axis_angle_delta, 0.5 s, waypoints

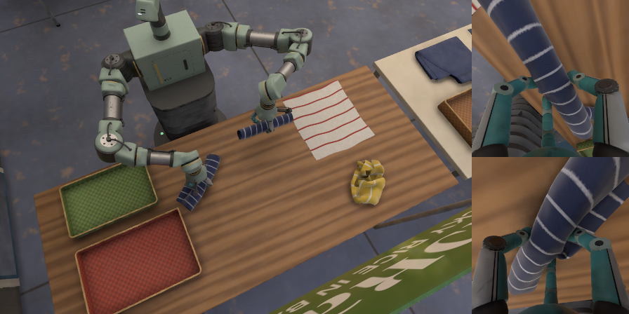R 538 -83 23, 4 3 -100, -77 -63 -5, 57, tips 0 -39 148, 28 19 148, -30 19 148. L 445 275 136, 3 0 -100, 100 0 3, 45, tips 0 39 148, 19 -18 145, -19 -18 144. Base. Camera 927 -88 1203, -34 16 -93, 41 91 1

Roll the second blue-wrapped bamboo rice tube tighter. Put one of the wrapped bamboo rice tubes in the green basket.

right position: 0.0 0.0 0.0; gripper: 0.8; thumb: 0.0 2.2 -0.7; index: -2.3 -1.6 -1.1; middle: 2.4 -1.6 -1.1
left position: 0.0 0.0 0.1; rotation: 0.17 -0.98 -0.04 0.1; gripper: 3.1; thumb: 0.0 -2.0 -0.6; index: -0.8 1.1 -0.5; middle: 0.8 1.2 -0.5
base: 0.0 0.0 0.0
